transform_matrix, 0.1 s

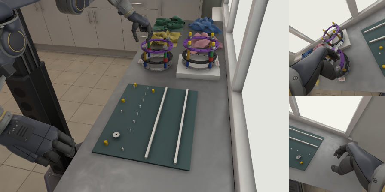R 380 -450 232, 3 34 -94, 100 -9 0, 32, tips 15 23 125, 24 70 126, 7 70 125, -10 40 66, -21 39 60. L 391 284 190, 0 0 -100, -95 -30 0, 36, tips 15 -22 124, 24 -72 126, 7 -73 126, -10 -40 66, -21 -39 59. Base. Camera 675 -721 641, -22 76 -62, 97 24 -4
right matrix: 0.085 0.996 0.030 0.380 0.935 -0.090 0.343 -0.450 0.344 -0.002 -0.939 0.232; gripper: 0.032; thumb: 0.015 0.023 0.125; index: 0.024 0.070 0.126; middle: 0.007 0.070 0.125; ring: -0.010 0.040 0.066; little: -0.021 0.039 0.060
left matrix: 0.299 -0.954 0.000 0.391 -0.954 -0.299 -0.001 0.284 0.001 0.001 -1.000 0.190; gripper: 0.036; thumb: 0.015 -0.022 0.124; index: 0.024 -0.072 0.126; middle: 0.007 -0.073 0.126; ring: -0.010 -0.040 0.066; little: -0.021 -0.039 0.059
base: 0.000 0.000 0.000

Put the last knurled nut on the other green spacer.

right matrix: 0.086 0.996 0.029 0.381 0.934 -0.090 0.344 -0.450 0.346 -0.002 -0.938 0.231; index: 0.024 0.071 0.126; ring: -0.010 0.040 0.065
left matrix: 0.289 -0.957 -0.002 0.394 -0.957 -0.289 -0.001 0.232 0.001 0.002 -1.000 0.180; ring: -0.010 -0.040 0.065
